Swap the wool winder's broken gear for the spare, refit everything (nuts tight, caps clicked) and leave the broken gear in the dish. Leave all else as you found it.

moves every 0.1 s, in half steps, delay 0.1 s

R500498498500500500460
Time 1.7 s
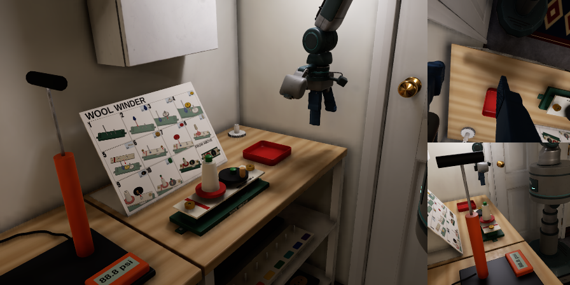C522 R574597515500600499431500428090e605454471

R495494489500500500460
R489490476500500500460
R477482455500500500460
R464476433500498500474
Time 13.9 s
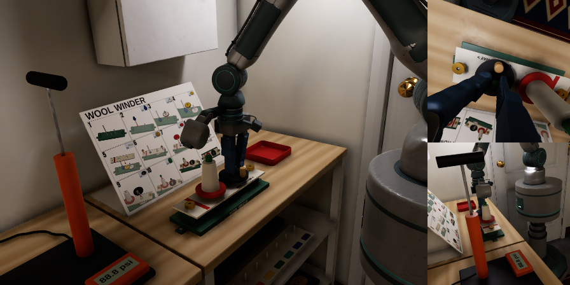C522 R505611467498600497434497425016e565474451

R500462502
R488464515
R472474531
R452502549
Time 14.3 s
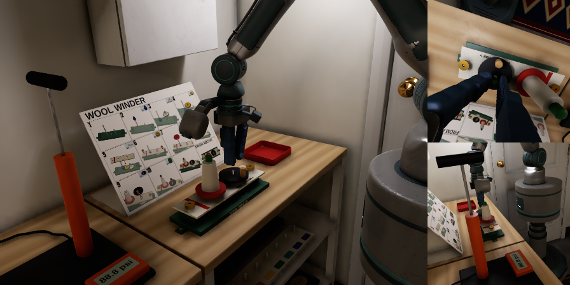C522 R504605468498600498434497425016e569471450

R440530559
R440558561
R447570554500500502500
R463580538
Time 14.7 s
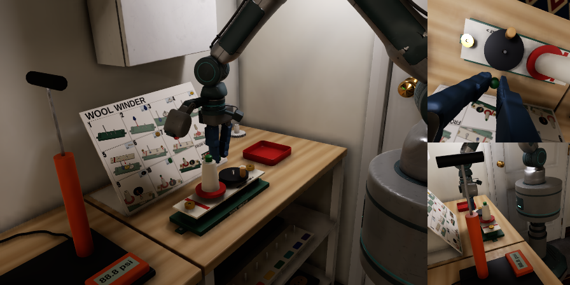C522 R493610480499600497434497425016e559480457

R477580523
R491568511
R500548504
R502528500
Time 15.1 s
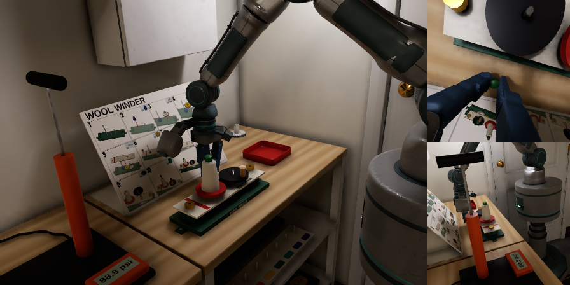C522 R487626485499600496434497425016e549492463

R502518500
R502508498
hold
hold
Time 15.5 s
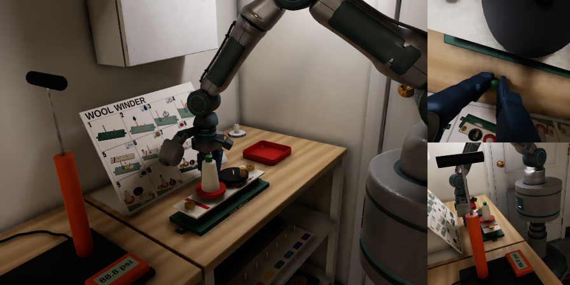C522 R487631485498600497434496425016e547495464

hold
R502498500500500502516
hold
R502498500500500500500
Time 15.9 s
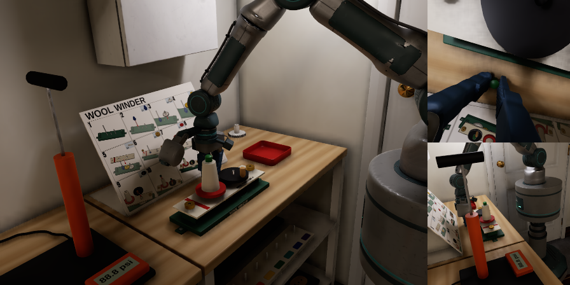C522 R487631485497600497434496425022e547495464

hold
hold
R502496500
R500492498
R498488496
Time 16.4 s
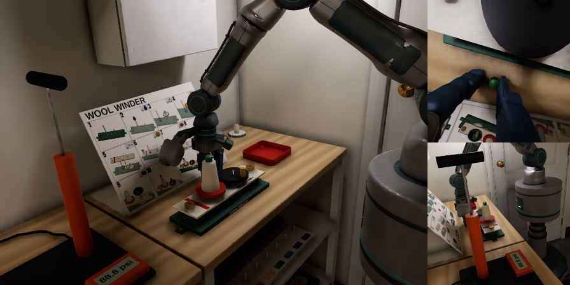C522 R487631485498600497434496425032e547495464

R498482496
R500472498
R502458498
R505434495
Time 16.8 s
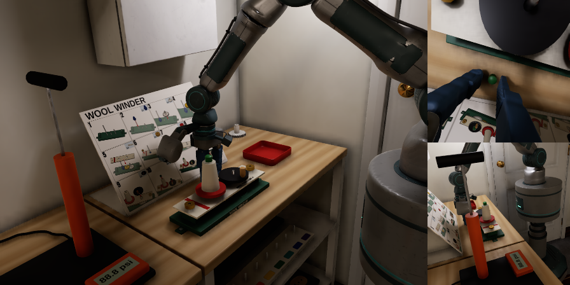C522 R486627485498600497434496425032e548493463

R505412489
R505400474
R507400461
R506402446
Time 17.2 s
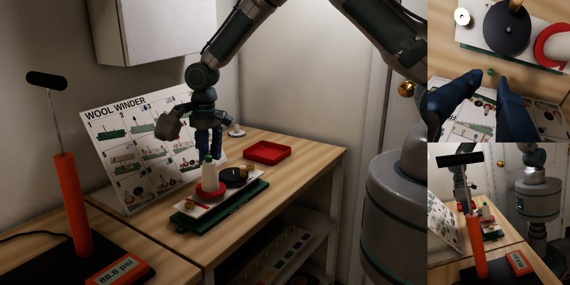C522 R487610481497600497434496425032e555484458

R507408438500498500500
R509416429
R510424421
R509434412
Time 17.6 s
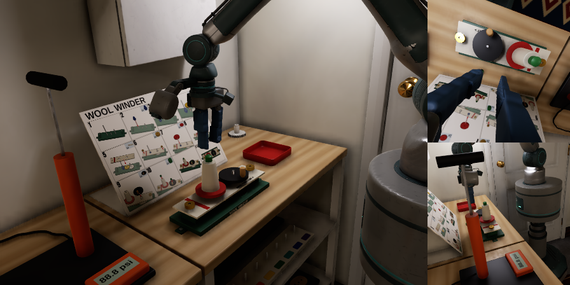C522 R488592468497600498434496425032e565474450

R509448412
R509476425
R507504442
R504528468
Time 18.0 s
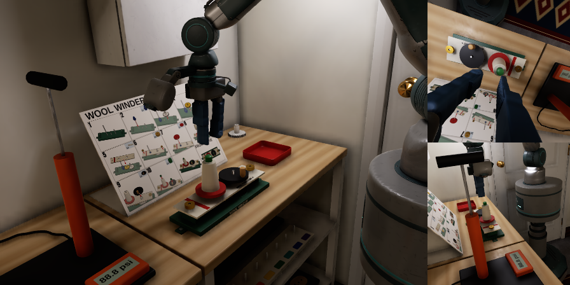C522 R489584451497600498434497425032e571469441

R503540488
R504542500
R504534500
R502522500
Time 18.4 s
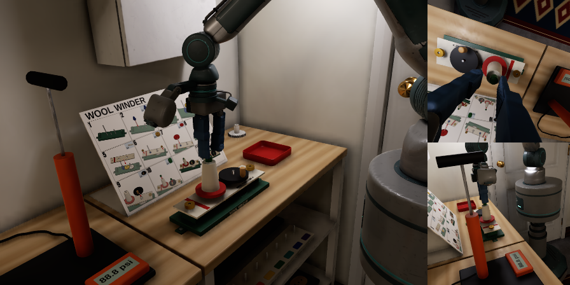C522 R489592449498600497434496425032e567471440

R502514500
R504508502
R505506505
hold
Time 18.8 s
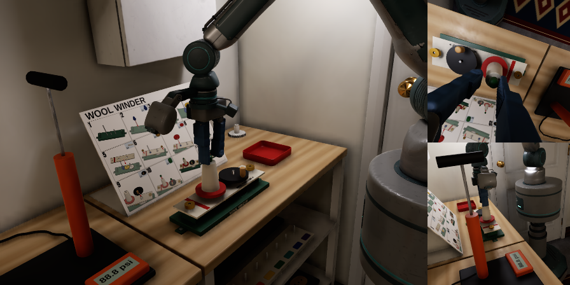C522 R489595449498600497434496425032e565472441

hold
R506500503500500500475
hold
hold
hold
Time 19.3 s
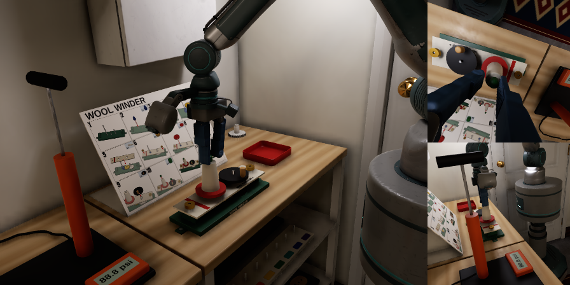C522 R489595449497600497434496425020e566472441

hold
hold
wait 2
R504496500
R504490500
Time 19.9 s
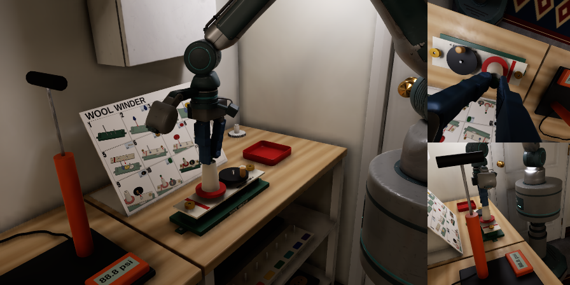C522 R489595449497600497434496425016e566472441

R504484500
R504476500
R504462500
R502450500
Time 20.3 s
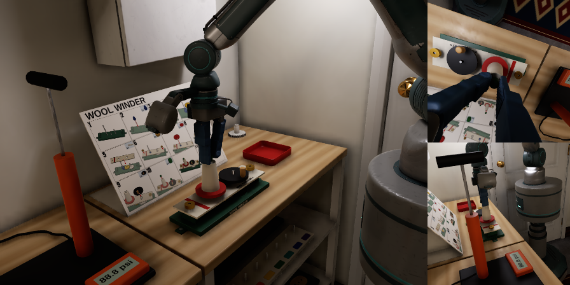C522 R489595449497600497434496425016e566471441

R486464500
R464480502
R439506501
R425530501
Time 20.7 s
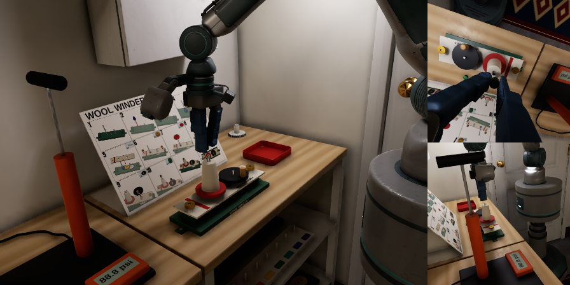C522 R486587449497600497434496425016e567471440

R421550501
R425560501
R431570502
R437576501
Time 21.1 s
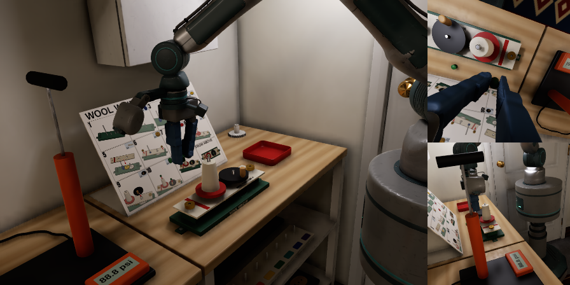C522 R470596450499600497434497425016e552483442

R447584502
R460588501500500504500
R474588501
R486582500
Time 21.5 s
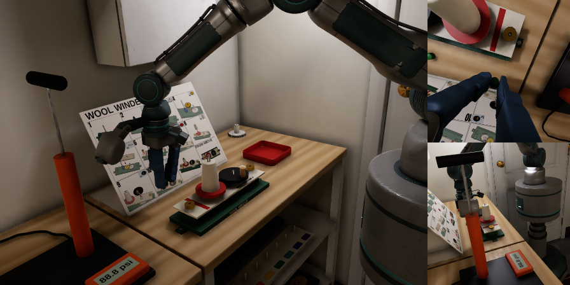C522 R458614450498600497434496425016e540497443

R494566501
R500548500
R502528500
R504516500
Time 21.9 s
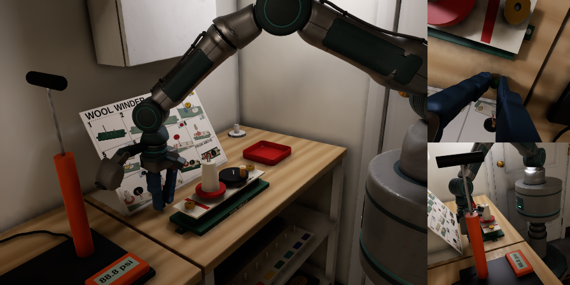C522 R456628450497600497434496425016e534506443

R504506500
hold
hold
hold
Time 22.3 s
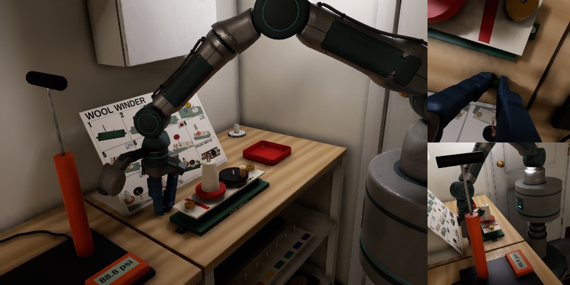C522 R456631450497600497434496425016e533507443

hold
R502498500500500500516
hold
hold
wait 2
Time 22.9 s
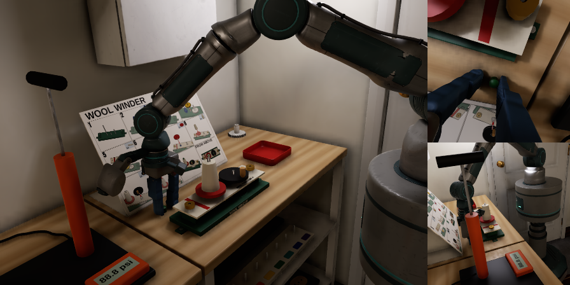C522 R456631450497600497434496425032e533508443

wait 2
R502494498
R500490498
R500482496
R498472496
R500454498
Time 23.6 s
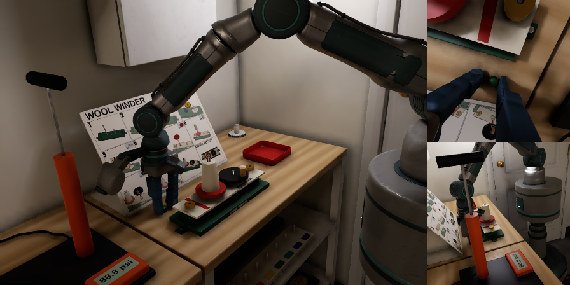C522 R456630450497600497434496425032e534507443

R502438500
R512422501
R524412505
R541408509
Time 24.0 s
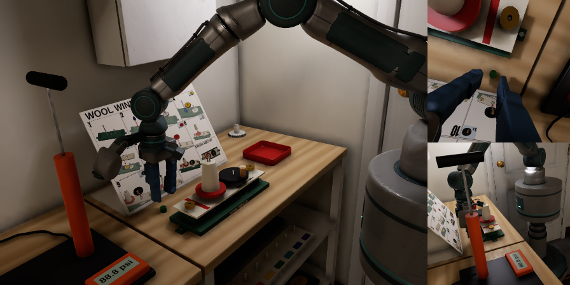C522 R456619449497600497434496425032e537501443

R559410515500500498500
R575420517502500498500
R586430520502500496500
R594444521
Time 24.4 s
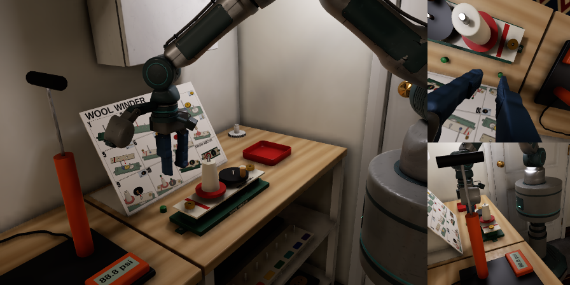C522 R467601452497600497435496424032e549486443

R598454524
R602464524502500496500
R606472525
R608486525
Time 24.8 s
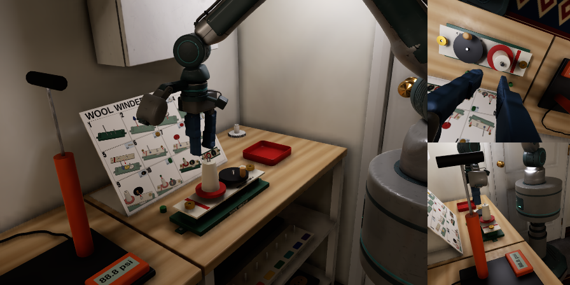C522 R486591457498600498435497424032e565473443

R606502525
R588528521502500496500
R565552516
R535568508
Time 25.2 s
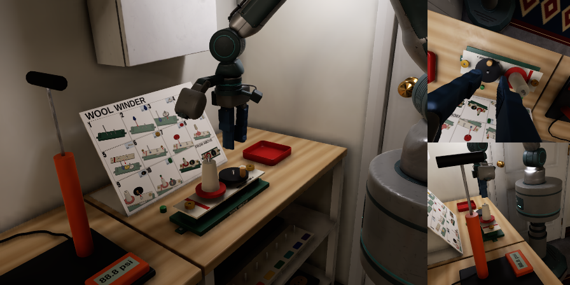C522 R506592461499600499435499424032e577465444

R514574504
R504570498
R502560498
R502542498
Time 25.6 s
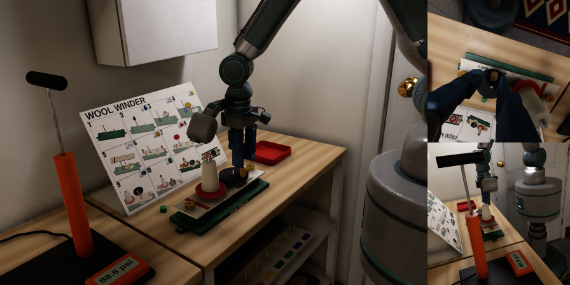C522 R510607462500600500435500424032e570470446

R502526500
R506510503
R505500505
R505496505
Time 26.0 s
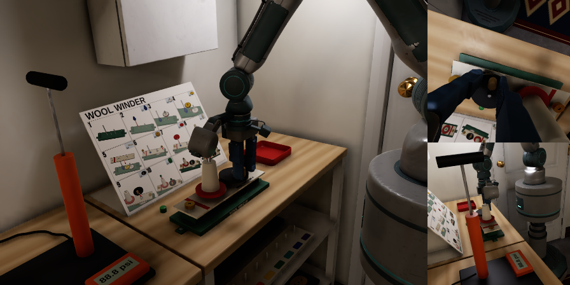C522 R510614462500600500435500424032e566473448

hold
R502498500
R502498500500498500474
hold
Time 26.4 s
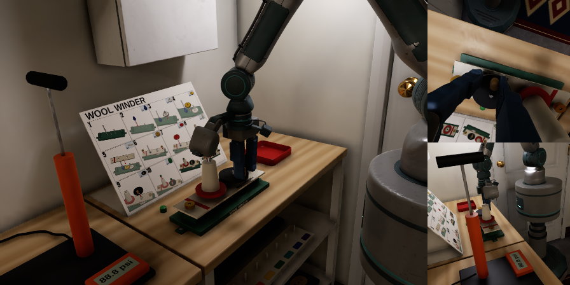C522 R511614463500600500435500424032e566472448

hold
hold
hold
hold
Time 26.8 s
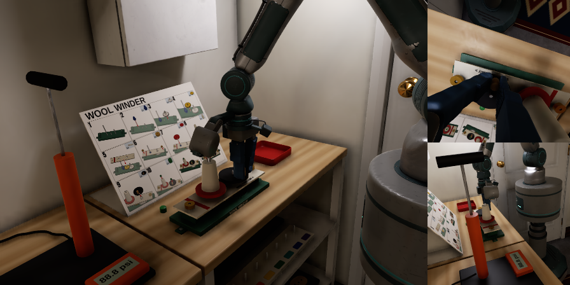C522 R511614463500600500435500424014e566473448

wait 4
R502482498
R502462498
R502436500
R508422503
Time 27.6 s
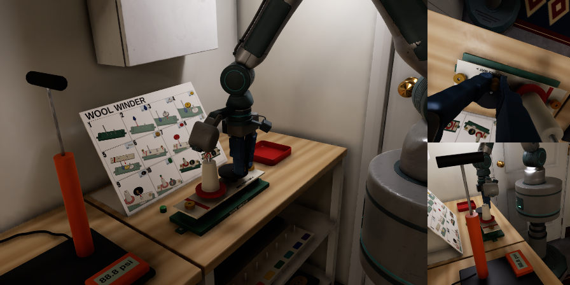C522 R511609463500600500435500424014e568471447

R522422517
R545436532
R567460548
R581478560
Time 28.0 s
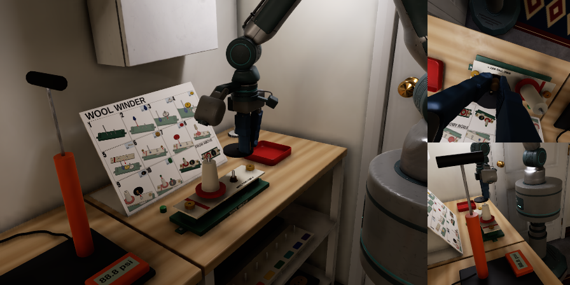C522 R516595467499600500435499424014e580464446

R589494565
R591502567
R589510567
R589516565
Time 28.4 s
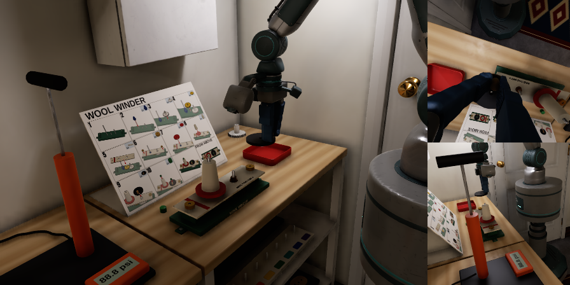C522 R534594480499600499435499424014e591461449

R587524565
R587530565
R585536563
R581544560
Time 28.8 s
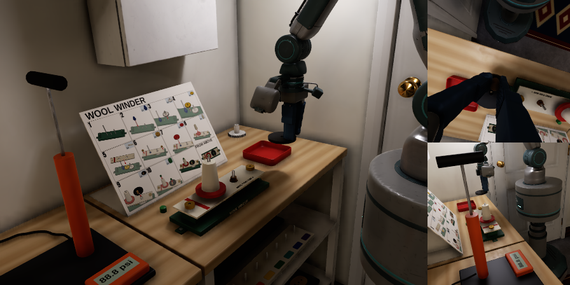C522 R551600493499600499435498424014e596460454

R578556556
R568566551
R552574538
R535578524
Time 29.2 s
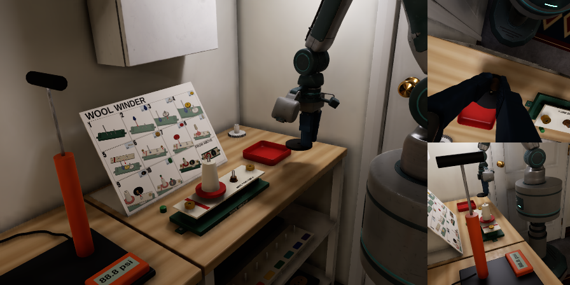C522 R566612504499600499435499424014e596463465

R517568510
R506550503
R500530498
R500518498
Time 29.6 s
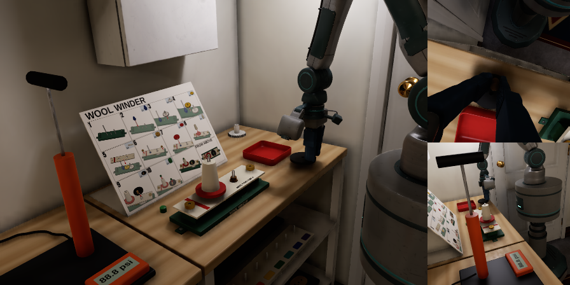C522 R569624506500600499435500424014e590471477

R500508498
hold
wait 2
R502500498500500500518
hold
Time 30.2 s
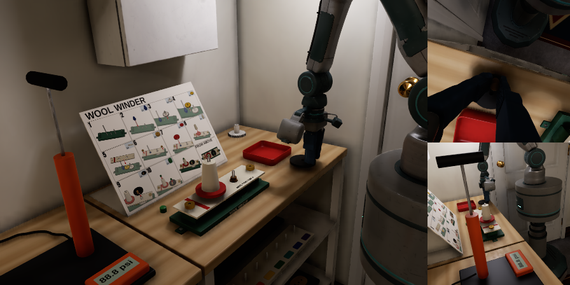C522 R569626506500600500435500424014e589472479

hold
hold
hold
R498496498
R498492496
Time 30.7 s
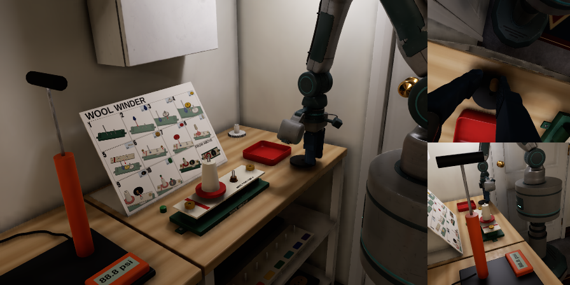C522 R569626506500600500435500424032e589472479

R498484496
R498474496
R498460496
R498444496500500500520
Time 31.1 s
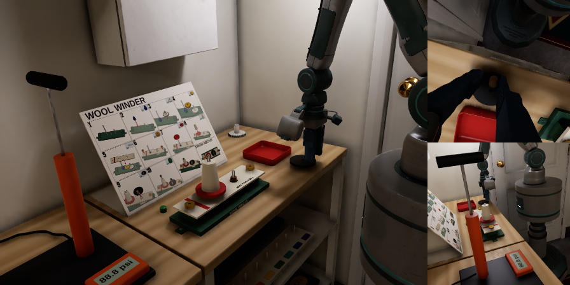C522 R569623506500600500435500424032e590471477

R489426489
R474414479
R454414464498500500500
R437420452498500502500
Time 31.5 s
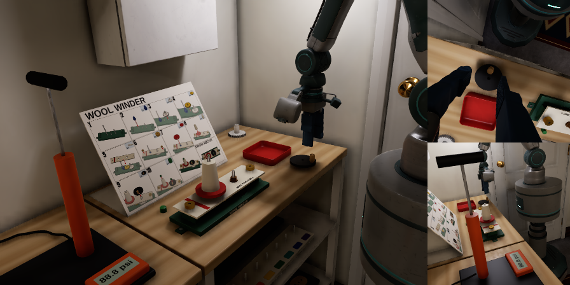C522 R565608503500600500435500424052e597463465

R424432443
R419442438496500502500
R413452435496500503500
R411458435496500503500
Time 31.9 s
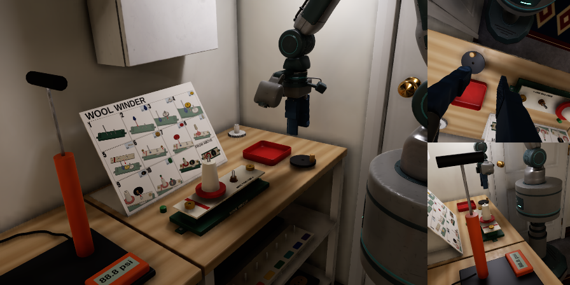C522 R550594492499600499435499424052e599459453

R409464433496500503500
R410466431496500503500
R408470430496500503500
R408474430496500503500
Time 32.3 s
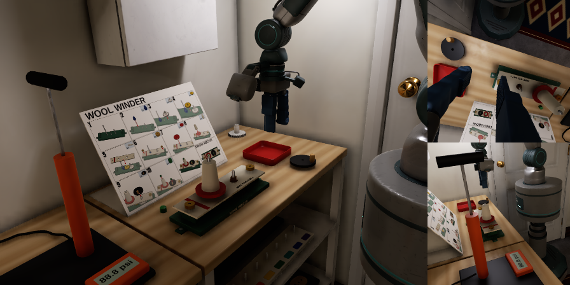C522 R531587479498600498435497424052e596459447

R408480430495500505500
R408484430495500505500
R406488428496500503500
R406492428496500503500
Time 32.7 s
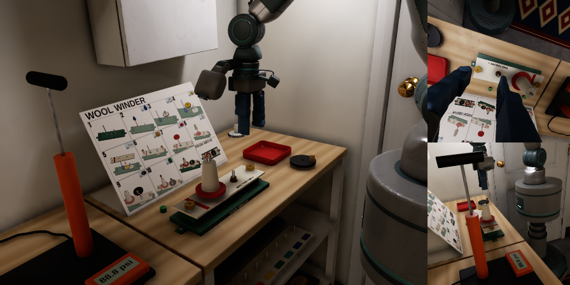C522 R512583465496600496435494424052e589461444

R406500430496500503500
R409508433496500503500
R422524442
R441540455498500504500
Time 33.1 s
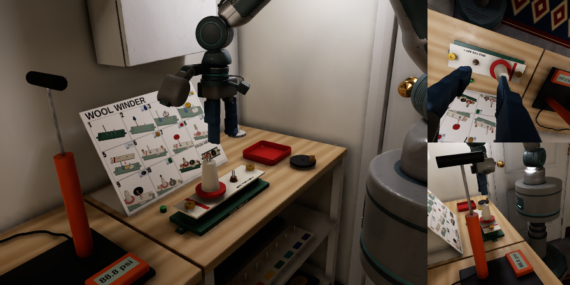C522 R493584451495600494435492425052e576466442

R467558474
R489568491
R500564498
R504554500
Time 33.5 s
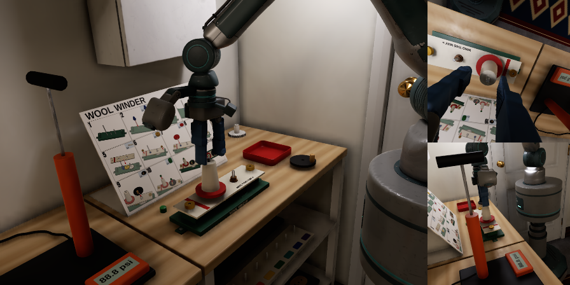C522 R487596447495600493435491425052e566472441

R502538500
R502524500
R504508502
R508502503
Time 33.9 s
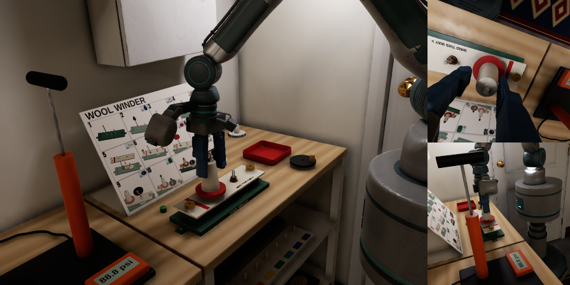C522 R487604447494600493435491425052e561475441

hold
hold
hold
R502498500500500500472
hold
